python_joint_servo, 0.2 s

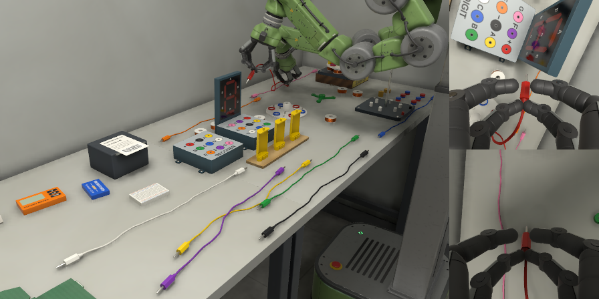R joints -27 2 61 38 93 134 -21, 545 -127 59, 15 -57 -81, -96 11 -25, 12, tips 18 -14 131, 18 14 130, -18 7 144, -18 -6 144. L joints 4 -39 96 75 109 150 -51, 459 260 195, 28 17 -94, 90 30 32, 12, tips 18 14 131, 18 -14 130, -18 -8 144, -18 6 144. Torso joints 667. Base. Camera -281 1402 560, 54 -72 -43, -80 -60 0
right.servo_j([-0.463, 0.031, 1.067, 0.664, 1.625, 2.346, -0.368])
right.gripper.move(0.012)
right.move_thumb(0.018, -0.014, 0.131)
right.move_index(0.018, 0.014, 0.130)
right.move_middle(-0.018, 0.007, 0.144)
right.move_ring(-0.018, -0.006, 0.144)
left.servo_j([0.065, -0.686, 1.669, 1.304, 1.903, 2.615, -0.895])
left.gripper.move(0.012)
left.move_thumb(0.018, 0.014, 0.131)
left.move_index(0.018, -0.014, 0.130)
left.move_middle(-0.018, -0.008, 0.144)
left.move_ring(-0.018, 0.006, 0.144)
torso.move(0.667)
base.move(0.000, 0.000, 0.000)

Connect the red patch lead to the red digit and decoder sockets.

right.servo_j([-0.525, 0.038, 1.106, 0.662, 1.624, 2.469, -0.326])
right.move_thumb(0.018, -0.014, 0.130)
right.move_middle(-0.018, -0.001, 0.141)
right.move_ring(-0.018, 0.001, 0.140)
left.servo_j([0.257, -0.700, 1.633, 1.392, 2.047, 2.603, -0.971])
left.move_thumb(0.018, 0.014, 0.130)
left.move_middle(-0.018, 0.001, 0.141)
left.move_ring(-0.018, -0.001, 0.141)
